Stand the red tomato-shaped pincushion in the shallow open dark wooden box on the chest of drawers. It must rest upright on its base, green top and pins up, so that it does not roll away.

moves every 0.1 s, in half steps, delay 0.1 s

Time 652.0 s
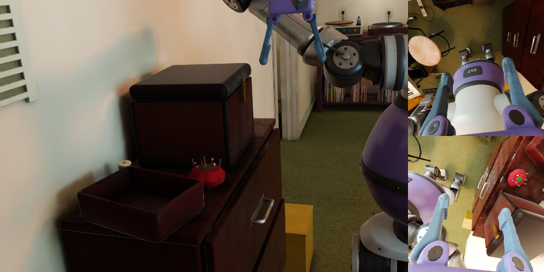C518 R543540477500600499403500525100e525502553 L615538444500600500403500525100e692496425

hold
R496502497500504500500
R487508492500512500500
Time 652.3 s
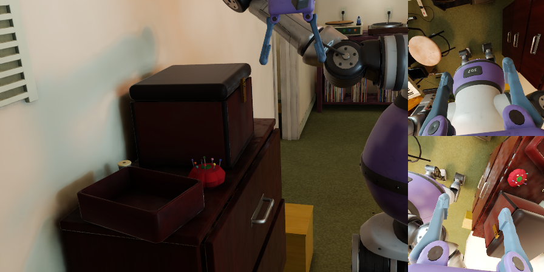C518 R543540477500600499403500525100e525502553 L615538444500600500403500525100e692496425

R476514483500520500500
R465520477500528502500
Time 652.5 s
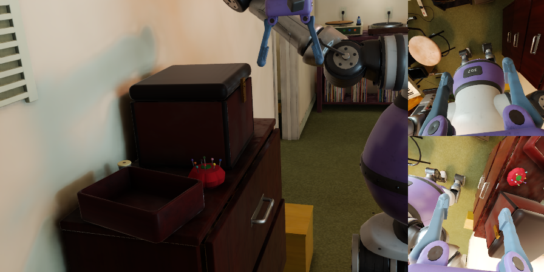C518 R542541476500600500404500529100e525502553 L616538444500600500403500525100e692496425

R458524473500534502500
R458524473498536502500e505488489
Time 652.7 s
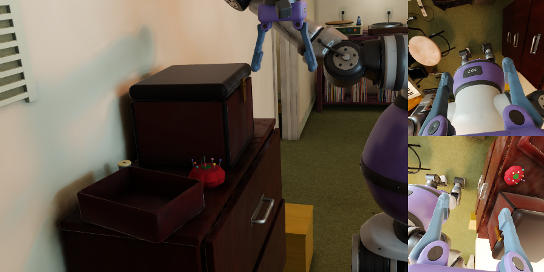C518 R538543474499600500408499539100e525501551 L615538444500600500403500525100e692496425

R459526477498536502500e505488489
R457528480498536502500e502490488
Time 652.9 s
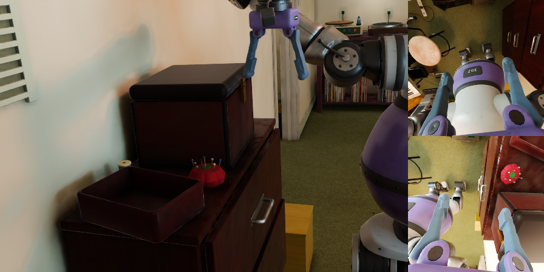C518 R532546470499600500416499554100e525500550 L615538444500600500403500525100e692496425

R457530480498536502500e500490484
R457532480498534502500e500492482
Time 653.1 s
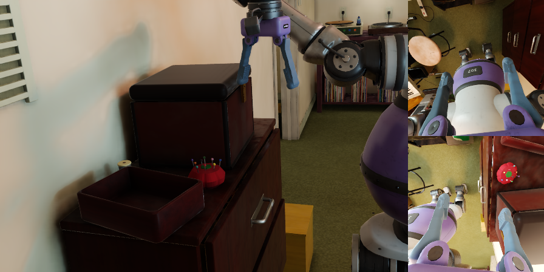C518 R528549468498600499422499563100e526499548 L616538444500600500403500525100e692496425

R457532482500534502500
R458532486500536502500
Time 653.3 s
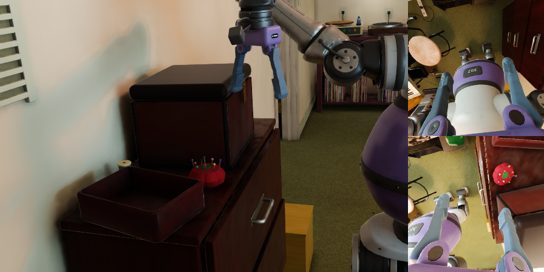C518 R522553466498600500433499575100e525498546 L615538444500600500403500525100e692496425

R458534488498536502500
R458536489498536502500
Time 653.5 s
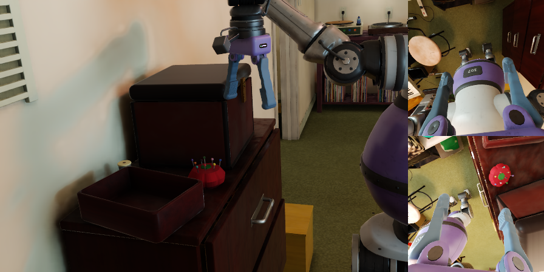C518 R518557464497600500445498583100e525497544 L615538444500600500403500525100e692496425

R459536493498536502500
R459538495498534502500
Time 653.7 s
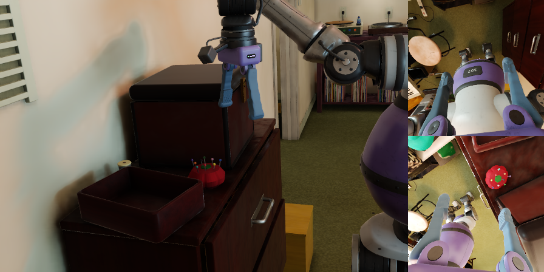C518 R513561463497600500457498590100e524497542 L615538444500600500403500525100e692496425

R460538499498534502500e498496486
R460540503500536502500
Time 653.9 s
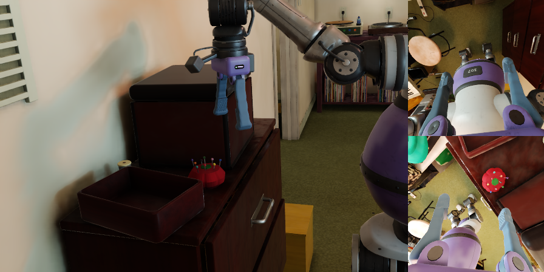C518 R508565463496600500469499595100e523498541 L615538444500600500403500525100e692496425

R463540507500536502500
R465540513498536502500
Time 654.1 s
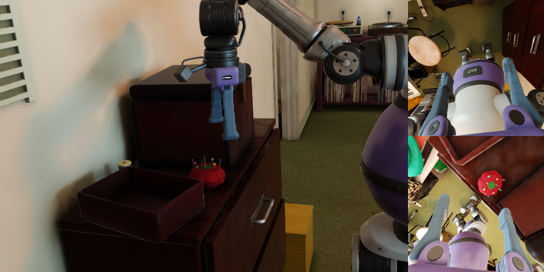C518 R504570463496600501483498599100e523497539 L616538444500600500403500525100e692496425

R466540517498534502500
R470538520500532502500
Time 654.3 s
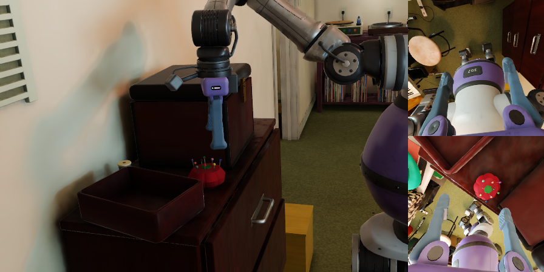C518 R500574465495600501497499600100e523497539 L615538444500600500403500525100e692496425

R477532521500528502500
R482524519500522502500
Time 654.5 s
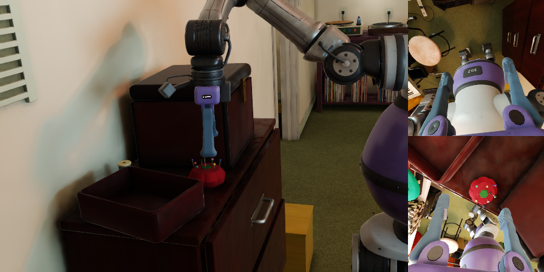C518 R497578467495600502509499600100e522498539 L615538444500600500403500525100e692496425

R490514513500514500500
R495508507500508500500
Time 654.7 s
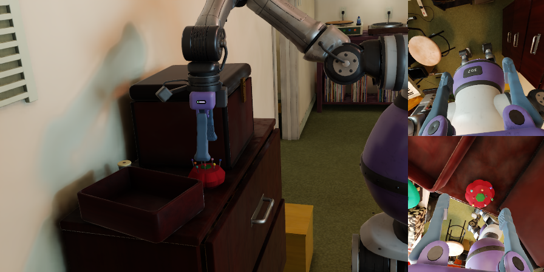C518 R495581469495600502516499599100e522498539 L615538444500600500403500525100e692496425

hold
hold
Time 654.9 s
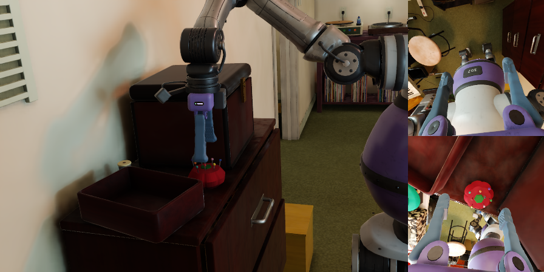C518 R495581470495600502518499598100e522498539 L615538444500600500403500525100e692496425

R500502500
R499514504e502496498
R497530508
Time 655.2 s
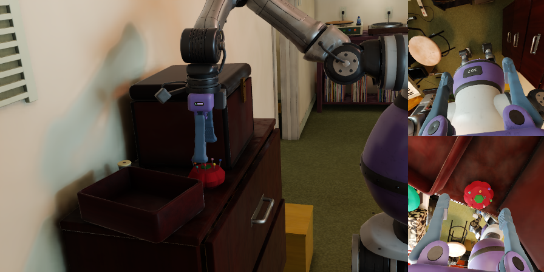C518 R495581470495600502518499598100e522498539 L615538444500600500403500525100e692496425

R497548510
R499562508
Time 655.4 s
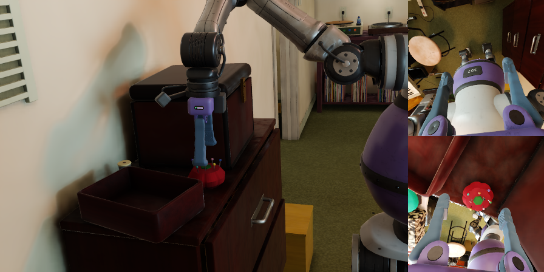C518 R494584471495600502518499598100e522498539 L616538444500600500403500525100e692496425

R499560504
R498548502
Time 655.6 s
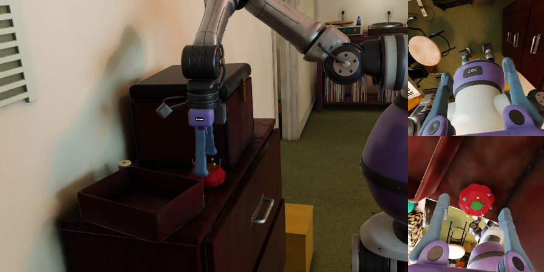C518 R494591472495600502518499598100e520500538 L615538444500600500403500525100e692496425

R498532502
R500518500500500500460
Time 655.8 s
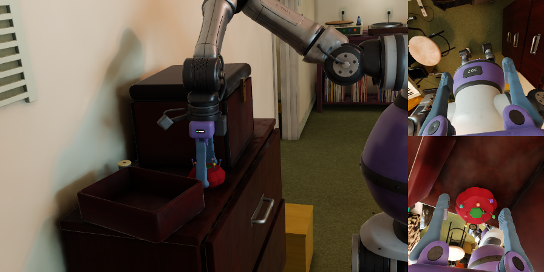C518 R494597472495600502518499598100e518502537 L615538444500600500403500525100e692496425

R500508500500500500460
R500504500500500502460
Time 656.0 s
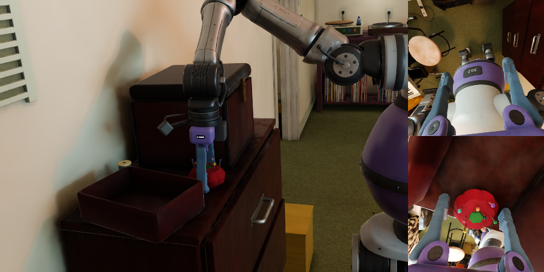C518 R494599472495600502518499598100e517503536 L615538444500600500403500525100e692496425

hold
R500500500500500500477
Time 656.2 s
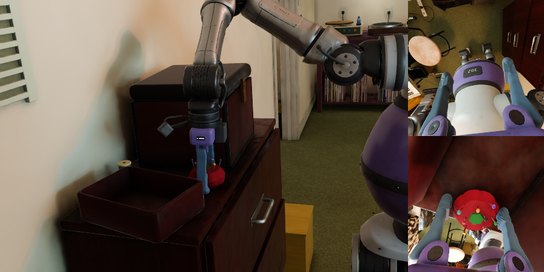C518 R494600472495600502518499598092e517503536 L615538444500600500403500525100e692496425

hold
R500498500500502500500
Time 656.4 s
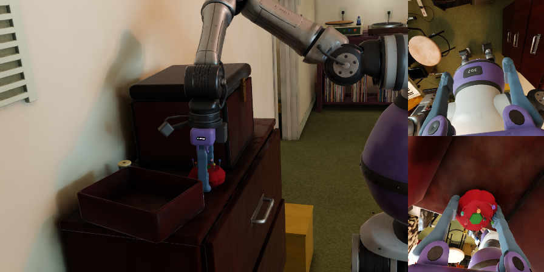C518 R494600472494600502518499598062e517503536 L616538444500600500403500525100e692496425

R500490500500508500500
R500478500500514500500
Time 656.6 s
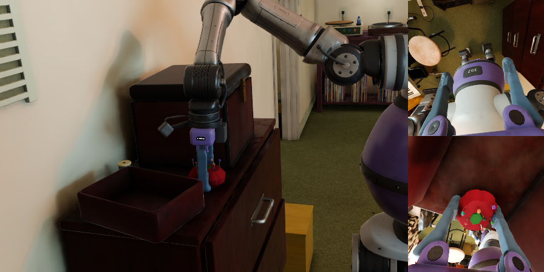C518 R494600472495600502519499598060e517503536 L615538444500600500403500525100e692496425

R500462498500524500500
R500450498500532500500
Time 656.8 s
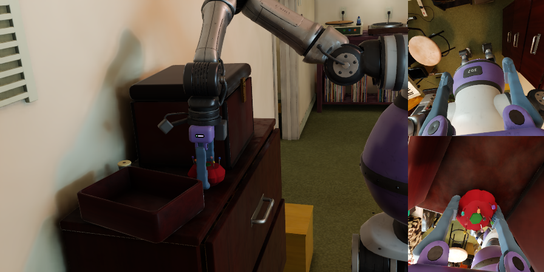C518 R494597472495600503524499597060e518502536 L615538444500600500403500525100e692496425

R498446498500536500500e526470500
R498448498500536500500
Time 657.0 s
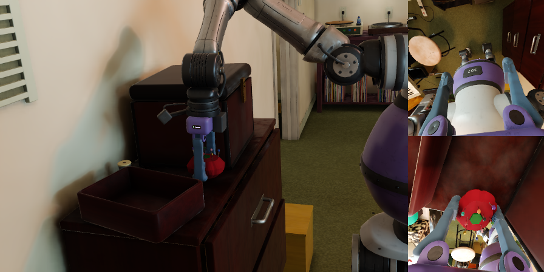C518 R494592472495600503535499594060e520499537 L615538444500600500403500525100e692496425

R495454495500532500500e511488505
R493460493500526500500e497504510
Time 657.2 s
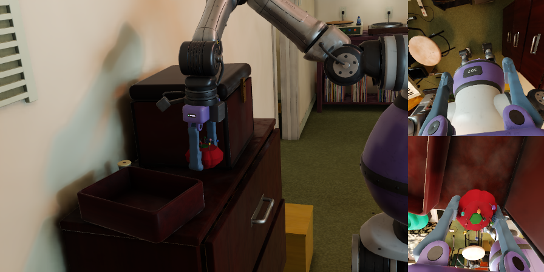C518 R494586472495600504548499588060e523496536 L615538444500600500403500525100e692496425

R493476495500518500500
R494490497500508500500
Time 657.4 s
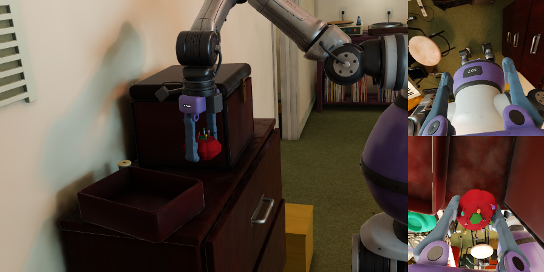C518 R493582471496600504555499583060e523496537 L616538444500600500403500525100e692496425

R497496496500502500500
R500500498
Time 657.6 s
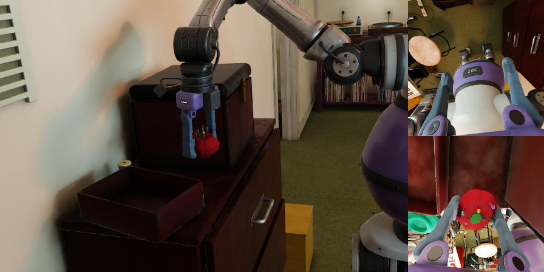C518 R492580470496600504560499580060e523496537 L615538444500600500403500525100e692496425

hold
hold
R486498488500508500500
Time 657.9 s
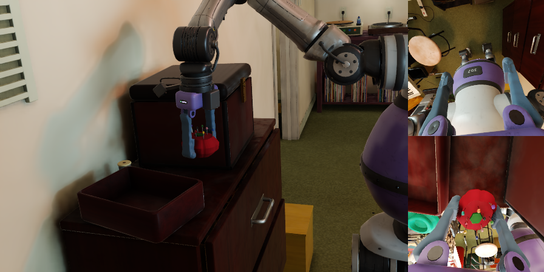C518 R492580470496600504560499580060e523496537 L615538444500600500403500525100e692496425

R472498473500518500500
R454498460500526500500
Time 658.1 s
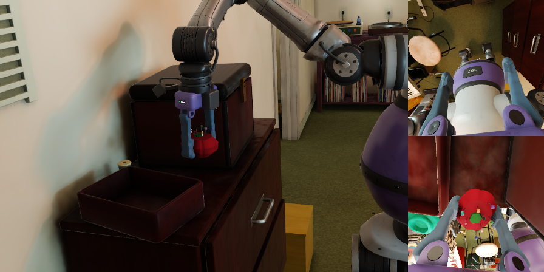C518 R491580469496600504562499578060e522497536 L616538444500600500403500525100e692496425

R440496447500532500500
R436498442500536500500
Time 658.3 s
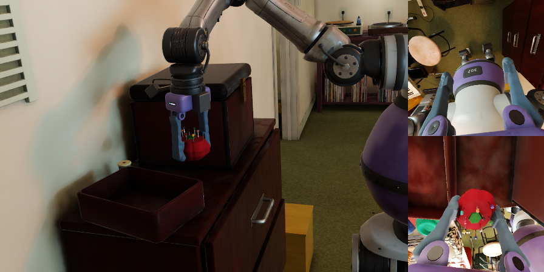C518 R486580465497600504569499572060e520498531 L615538444500600500403500525100e692496425

R435502440500538500500
R436508442500538502500
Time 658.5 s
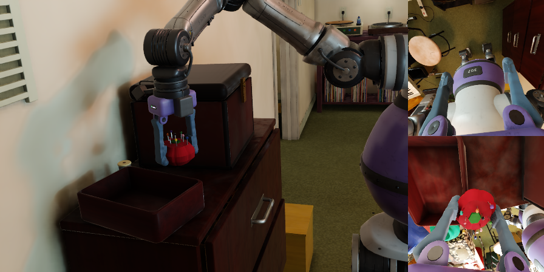C518 R479579459498600505579498562060e517500523 L615538444500600500403500525100e692496425

R436518444498536502500
R445540451498536502500
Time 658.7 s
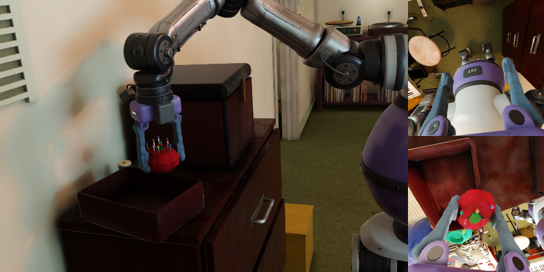C518 R472580452499600506587498550060e515503513 L615538444500600500403500525100e692496425

R459562463498534502500
R477566479498520502500
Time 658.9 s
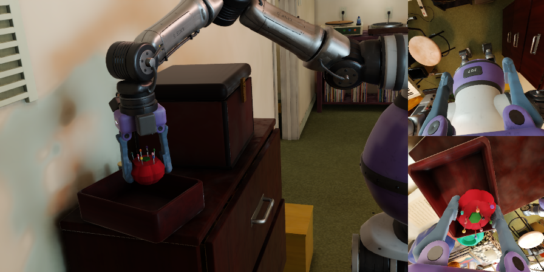C518 R466584447500600506593498537060e513508505 L615538444500600500403500525100e692496425

R491558491498508502500
R498540498
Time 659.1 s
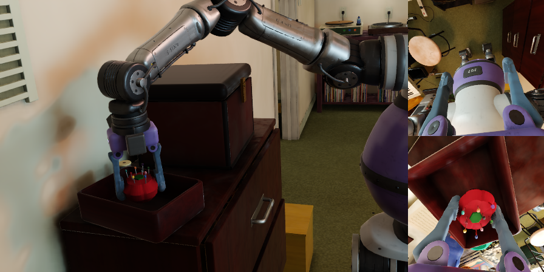C518 R463592444500600506596498529060e511512500 L615538443500600500403500525100e692496425

R500524500e499504492
R500510500
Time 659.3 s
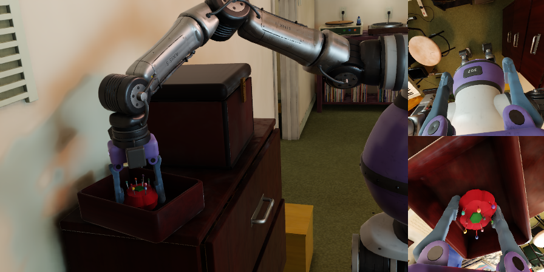C518 R462597444499600506596499528060e510514499 L615538444500600500403500525100e692496425

hold
hold
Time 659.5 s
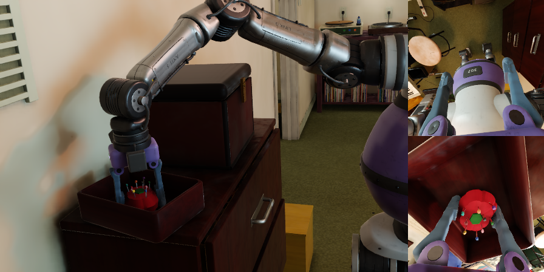C518 R462598444499600506596499528060e511514498 L616538444500600500403500525100e692496425

hold
R500502500500500500540
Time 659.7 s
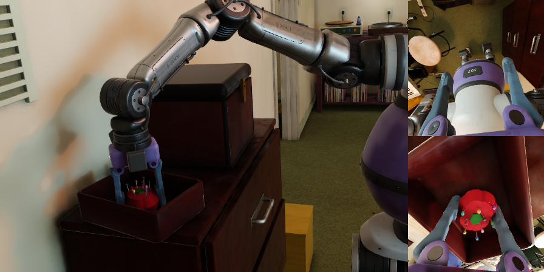C518 R462598444499600505596500528060e511514498 L615538444500600500403500525100e692496425

hold
hold
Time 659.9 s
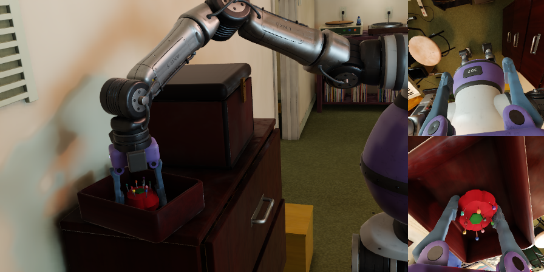C518 R463598444499600505596500528063e511514499 L616538444500600500403500525100e692496425

hold
hold
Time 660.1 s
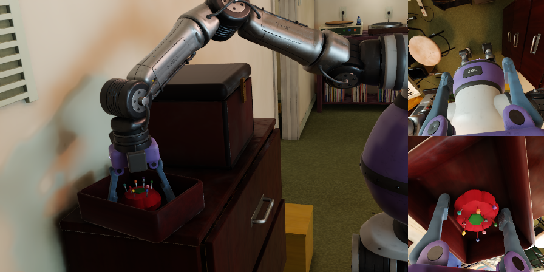C518 R462598444499600505596500528100e511514498 L615538444500600500403500525100e692496425

hold
R500488500
R500466500
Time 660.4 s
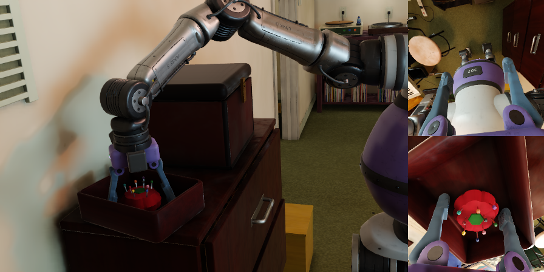C518 R463598444499600505596500528100e511514498 L615538444500600500403500525100e692496425

R500438500
R500412498
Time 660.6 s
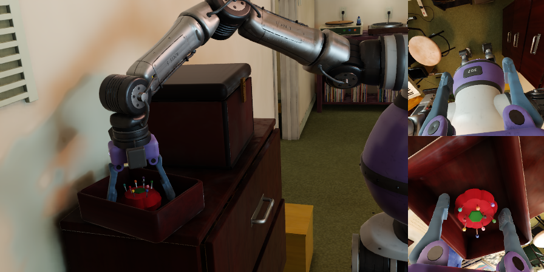C518 R463596444499600505596499528100e511512499 L615538444500600500403500525100e692496425

R499404496
R501410496
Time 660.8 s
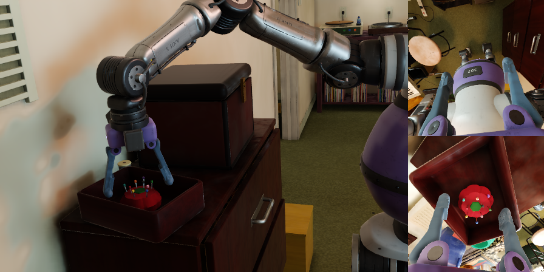C518 R462588444499600505596500528100e513509500 L615538444500600500403500525100e692496425

R502430498
R500458498
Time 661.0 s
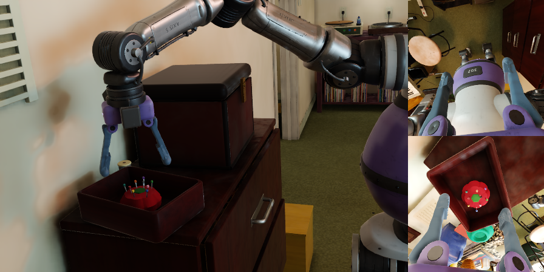C518 R463575443499600505596500528100e514506501 L616538444500600500403500525100e692496425

R500482498
hold
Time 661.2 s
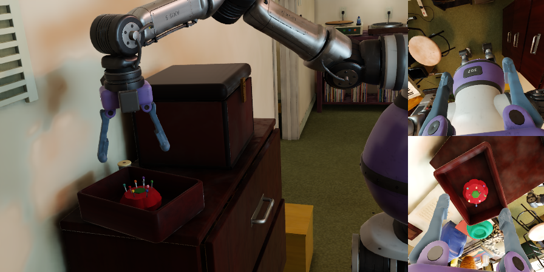C518 R463570443499600505596500528100e515505500 L616538444500600500403500525100e692496425

R500500500
hold
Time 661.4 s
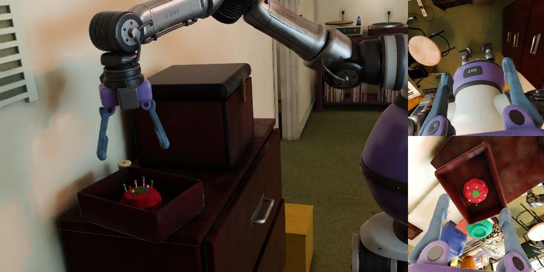C518 R463569443499600505596500528100e515505500 L615538444500600500403500525100e692496425

hold
hold
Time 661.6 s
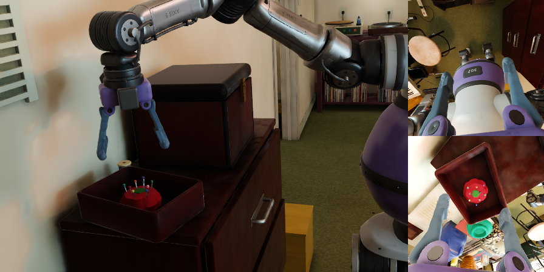C518 R463569443499600505596500528100e515505500 L615538444500600500403500525100e692496425

hold
hold
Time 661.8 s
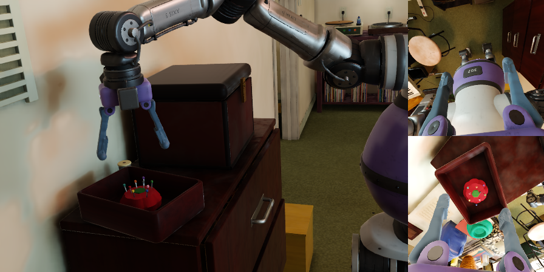C518 R463569443499600505596500528100e515505500 L615538444500600500403500525100e692496425

hold
hold
